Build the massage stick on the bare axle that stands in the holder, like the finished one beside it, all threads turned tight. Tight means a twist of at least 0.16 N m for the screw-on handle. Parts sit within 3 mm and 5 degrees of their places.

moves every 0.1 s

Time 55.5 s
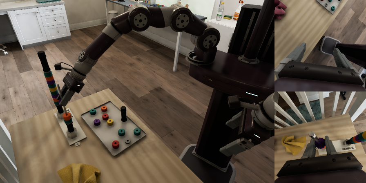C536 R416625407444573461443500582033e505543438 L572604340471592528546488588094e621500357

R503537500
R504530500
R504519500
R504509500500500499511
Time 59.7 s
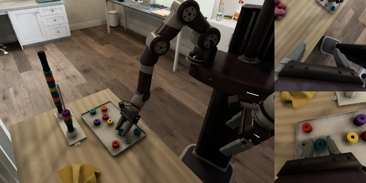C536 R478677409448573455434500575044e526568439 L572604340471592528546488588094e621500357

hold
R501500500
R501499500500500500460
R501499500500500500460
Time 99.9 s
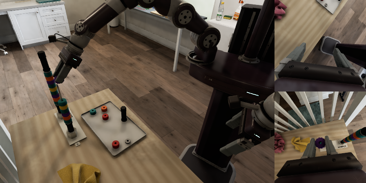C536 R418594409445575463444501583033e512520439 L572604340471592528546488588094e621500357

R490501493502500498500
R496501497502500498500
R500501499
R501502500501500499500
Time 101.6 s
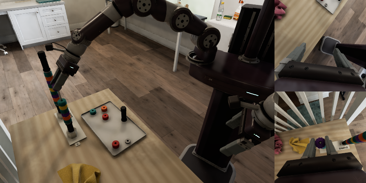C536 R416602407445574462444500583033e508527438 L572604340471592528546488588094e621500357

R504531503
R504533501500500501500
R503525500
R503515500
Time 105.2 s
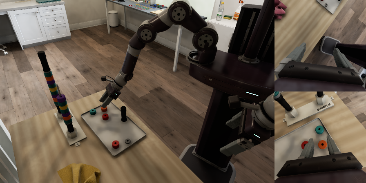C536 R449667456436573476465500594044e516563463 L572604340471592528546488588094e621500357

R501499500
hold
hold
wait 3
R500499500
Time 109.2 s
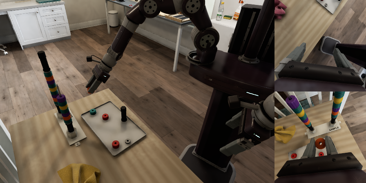C536 R439627438439573469454500589034e517531453 L572604340471592528546488588094e621500357

R487450474500494500500
R487450474499494500500
R487452474499495500500
R486454473500495500500
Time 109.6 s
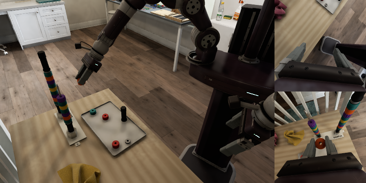C536 R433606426442573464448500585034e518517448 L572604340471592528546488588094e621500357

R482462471500496500500
R480472470500497500500
R483483476
R489491485
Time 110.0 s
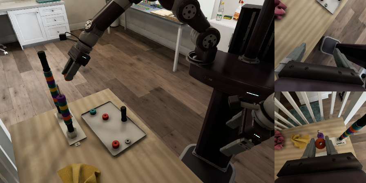C536 R425594414444574462444500583034e516515442 L572604340471592528546488588094e621500357

R495495492
R498496496
hold
hold
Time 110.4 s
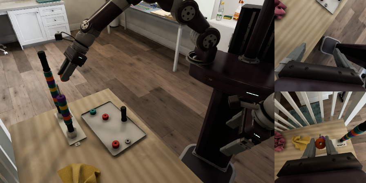C536 R423593412444574462444500583034e515516441 L572604340471592528546488588094e621500357

hold
hold
hold
hold
hold
R502499501
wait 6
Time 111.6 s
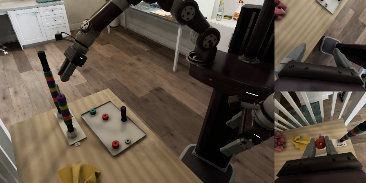C536 R423593412444574462444500583034e515516441 L572604340471592528546488588094e621500357

R495499496
R488499491501500499500
R484499488501500498500
R485500488502500498500
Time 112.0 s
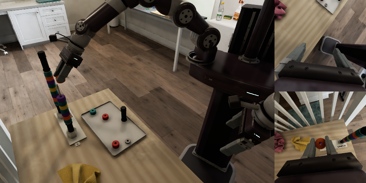C536 R419593409446575463444500583034e512521439 L572604340471592528546488588094e621500357

R490501492502500498500
R496501497501500498500
R500502499501500498500
R501501500501500499500
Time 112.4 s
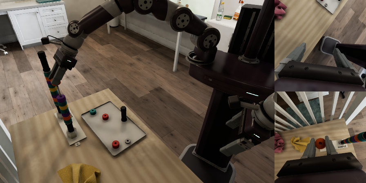C536 R415595407448578465444500583034e509525437 L572604340471592528546488588094e621500357

R502502500501500499500
R502503500
R501505500
R501505500
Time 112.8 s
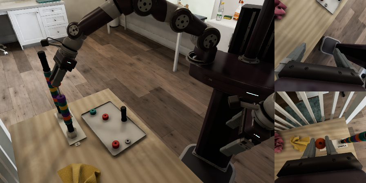C536 R415596406449579466444500583034e509527437 L572604340471592528546488588094e621500357

R501506500499500501500
R501506500
R501503500500500501500
R502500500
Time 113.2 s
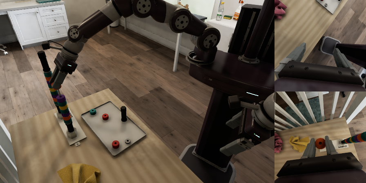C536 R415599406449578465444500583034e508528437 L572604340471592528546488588094e621500357

hold
hold
R502502500498500502500
R503506501497500504500
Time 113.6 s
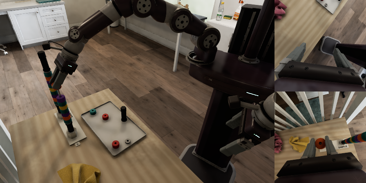C536 R415600406448577464444500583034e508528437 L572604340471592528546488588094e621500357

R504514502497500504500
R504521502498500503500
R504521502499500502500
R503516501
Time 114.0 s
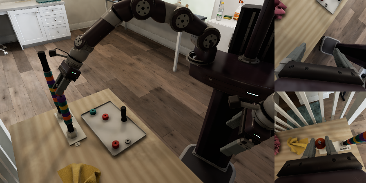C536 R416608407444574462444500583034e507531438 L572604340471592528546488588094e621500357

R503510501
R503505501500500500511
hold
hold
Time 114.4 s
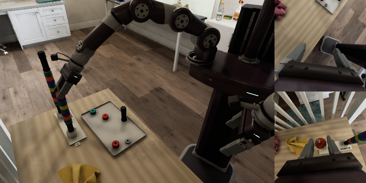C536 R416612407444574462444500583045e506532438 L572604340471592528546488588094e621500357

R502498500
hold
hold
hold
R508502504
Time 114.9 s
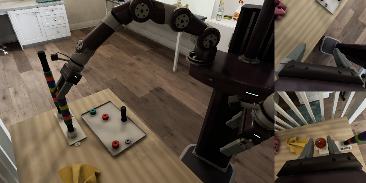C536 R416611407444574462444500583045e506532438 L572604340471592528546488588094e621500357

R515506509
R525511516
R532517522
R531524527500502500500
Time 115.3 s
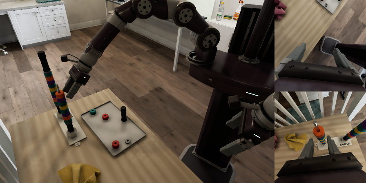C536 R425617413444573462444500583045e510530441 L572604340471592528546488588094e621500357

R524531531500503500500
R515536532500504500500
R507538532500505500500
R504539532500505501500
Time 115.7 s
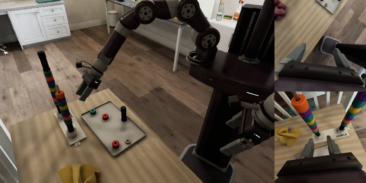C536 R431632427442573465449501586045e511539448 L572604340471592528546488588094e621500357

R504539532500505501500
R505539532500506501500
R505539532500506501500
R504539531500506501500
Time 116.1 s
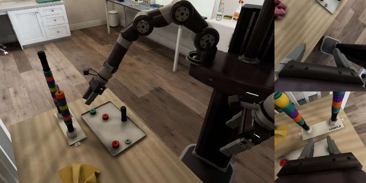C536 R432650441438572469456500590045e510554455 L572604340471592528546488588094e621500357

R503538529500505501500
R502532520500504501500
R502526511
R501516504
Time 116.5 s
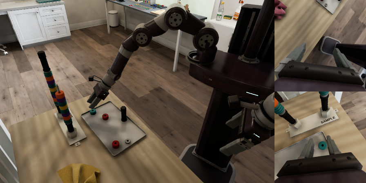C536 R433665450436572472461501592045e510567459 L572604340471592528546488588094e621500357

R501508501
hold
hold
hold
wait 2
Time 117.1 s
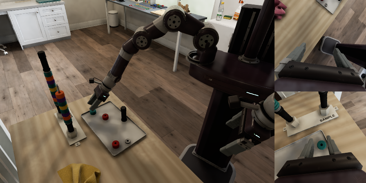C536 R433667450436572473461500592045e510570460 L572604340471592528546488588094e621500357

hold
hold
R501499499
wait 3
R502503500
R502508500
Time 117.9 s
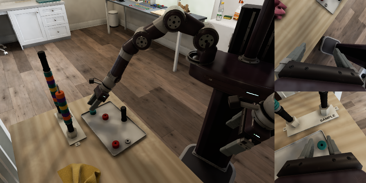C536 R433668450436572473461500592045e510571459 L572604340471592528546488588094e621500357

R502510500
R501510500
R502510500
R502509500
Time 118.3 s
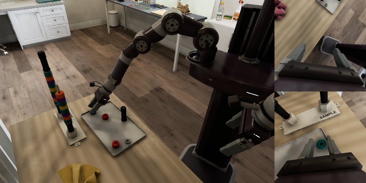C536 R433673449436572472461500592045e510576459 L572604340471592528546488588094e621500357

R501506500
R501503500
R501500500
hold
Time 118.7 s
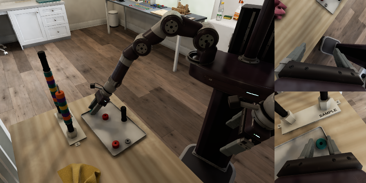C536 R433675449436572472461500592045e510578459 L572604340471592528546488588094e621500357

hold
R501499500500500500460
R501499500500500500460
R502498500500500500460
hold
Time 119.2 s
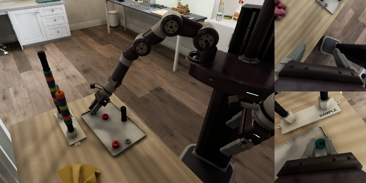C536 R433675449436572473461500592033e510578459 L572604340471592528546488588094e621500357

hold
R501499500
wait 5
R501490500
R501480500
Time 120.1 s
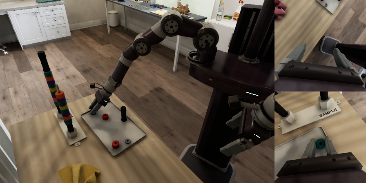C536 R433674449436572473461500592033e510577459 L572604340471592528546488588094e621500357

R501466499
R501455496500499500500
R500449490500498500500
R498448485500497500500
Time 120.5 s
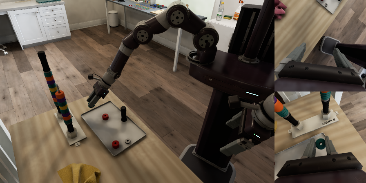C536 R433657447436572472460500592033e511560458 L572604340471592528546488588094e621500357

R498449481500496500500
R498449479500495500500
R497448480500495500500
R498449479499495500500
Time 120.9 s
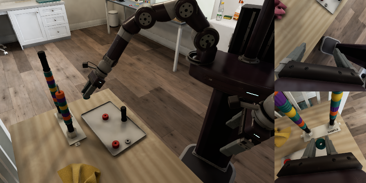C536 R432635439438572469455499589033e513542454 L572604340471592528546488588094e621500357

R498449479499496500500
R498448479500496499500
R498448479500495499500
R498449478500495500500
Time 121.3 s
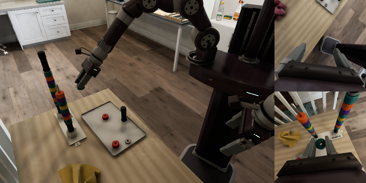C536 R431614430440572465449500586033e516525450 L572604340471592528546488588094e621500357

R496450477499496500500
R494453475499496500500
R491463473500497500500
R488474472500498500500
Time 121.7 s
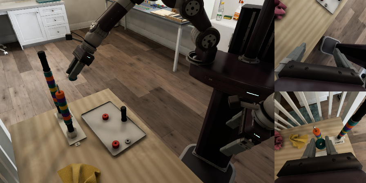C536 R428595419442572462445500583033e518515445 L572604340471592528546488588094e621500357

R488485478
R492493486
R497496492
R500497497
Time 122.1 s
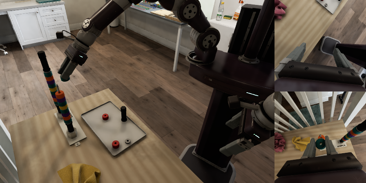C536 R424591412442572461444500583033e517516442 L572604340471592528546488588094e621500357

R501498499
hold
hold
hold
hold
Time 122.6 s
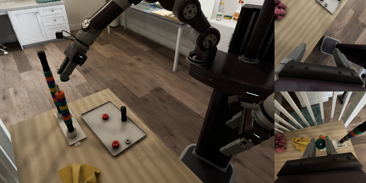C536 R423591412442572461444500583033e517516441 L572604340471592528546488588094e621500357

hold
hold
R502498501
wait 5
R495499496501500500500
R488499491501500499500
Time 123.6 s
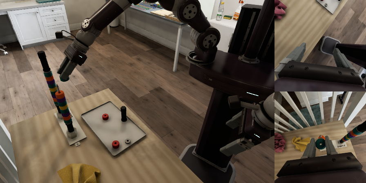C536 R423591411442572461444500583033e516516441 L572604340471592528546488588094e621500357

R484500488501500498500
R485501488501500498500
R490501492502500498500
R496501497502500498500
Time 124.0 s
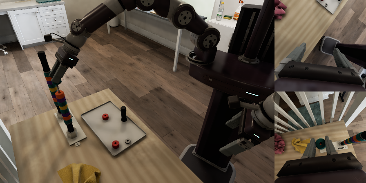C536 R416592407445575463444500583033e511523438 L572604340471592528546488588094e621500357

R500502499501500498500
R501502500501500499500
R501502500
R501503500
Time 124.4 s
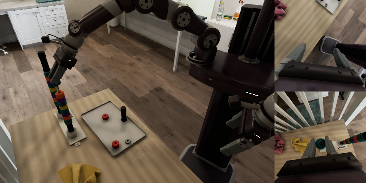C536 R415594407447577465444500583033e510525438 L572604340471592528546488588094e621500357

R501505500
R501506499
R502506500
R502506500
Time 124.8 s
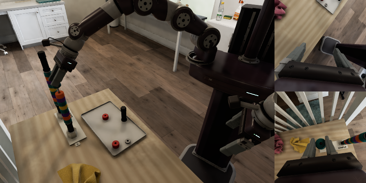C536 R415597406447577464444500583033e509526437 L572604340471592528546488588094e621500357

hold
hold
hold
hold
